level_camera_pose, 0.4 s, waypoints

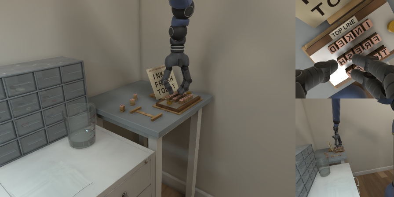R 129 328 955, 1 100 1, 98 -1 22, 23, tips 0 -24 177, 15 22 178, -15 22 178. Base. Camera 409, 0 36 93, 100 1 0
R532582489501600501598499522023t500500500i500500500m500500500 B500500500

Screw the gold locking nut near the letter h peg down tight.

R529582485501600501560499580023
